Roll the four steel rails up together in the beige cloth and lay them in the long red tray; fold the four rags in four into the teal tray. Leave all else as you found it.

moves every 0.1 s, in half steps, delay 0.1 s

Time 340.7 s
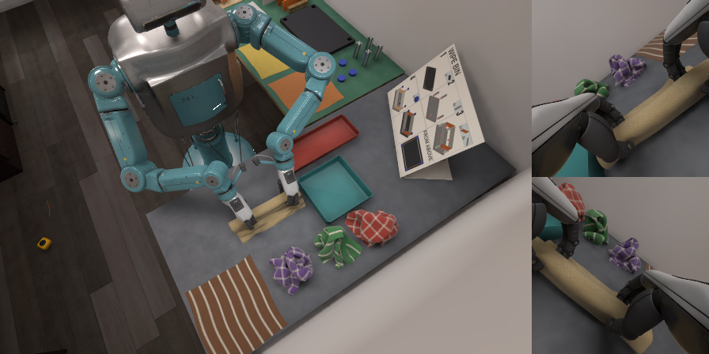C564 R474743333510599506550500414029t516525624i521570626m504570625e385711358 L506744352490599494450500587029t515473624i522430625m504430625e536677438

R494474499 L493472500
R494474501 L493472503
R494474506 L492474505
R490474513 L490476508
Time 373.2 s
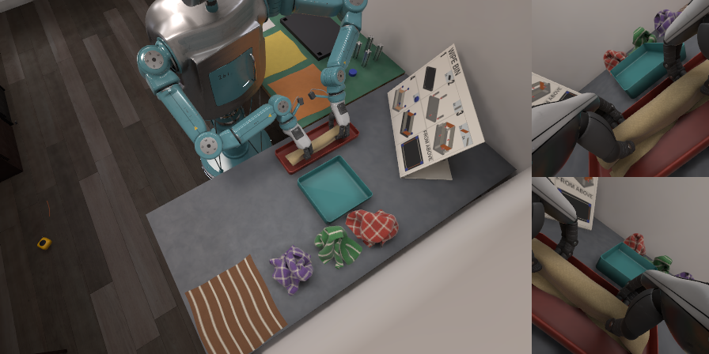C564 R526745402513599507552499415029t515525624i522569626m504569626e442706384 L557744421492600494447501584029t515474624i522431625m504430625e569673512

R499512502502500501500 L499510502502500501500
R497512503 L497510503
R497510503 L497510503502500501500
R499506502
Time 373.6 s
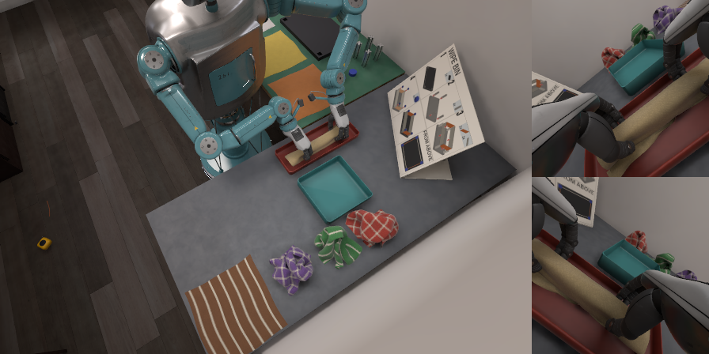C564 R526747402513599507552500415029t515525624i522569626m504569626e441707385 L557747422492600495447500584029t515474624i522430625m504430625e569674511

R500504500502500501500
hold
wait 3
Rt503529491i499480494 Lt503473491i499519495m500509498
Rt502524493i499483495m500492497 Lt502475492i499517496m500508498
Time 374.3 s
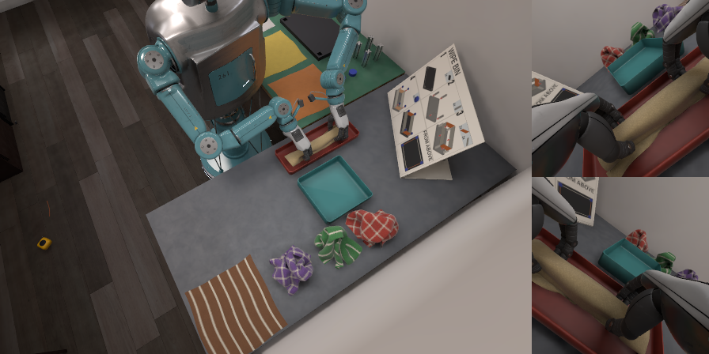C564 R526747402512599508552501415029t515525624i522569626m504569626e442707385 L557747422491600495446499584029t515474624i522430625m504430625e569674511

R499506502t502522494i499484496 L500502500t502476493
Rt502517496i499488497m500495498 Lt501482495i499512497m500506498
Rt501506499i499496499m500499499 Lt500495499i499504499m500501500
Rt500499500i499501500m500501500 Lt500504500i499498500m500499500
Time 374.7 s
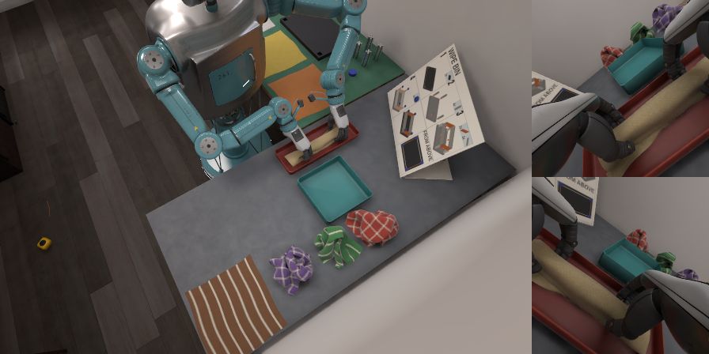C564 R526748402512599508552500415030t515525625i522569626m504570625e441707385 L557747422491600495447500585029t515474624i522430626m504430625e569674511

R500502500t500498500i499502499m500502500 Lt500505500m500498500
Rt500497500 Lt500505500i500498500
Lt500503500
Rt500499500 Lt500501500
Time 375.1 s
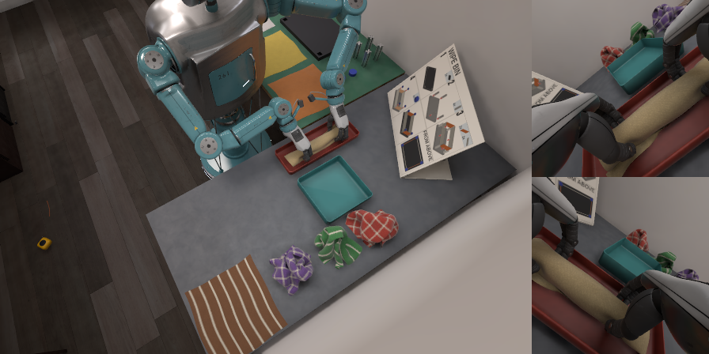C564 R525748402512599508552501415034t515523625i521571625m504571625e441707385 L557747422491599495447499585035t515478624i521428626m504428625e569674511

R500500500t500498500i500503500m500502500 Lt500502500i500498500m500498500
Rt500495500i500506500m500505500 Lt500505500i500494500m500494500
Rm500505500 Lt500505500
hold
Lm500499500
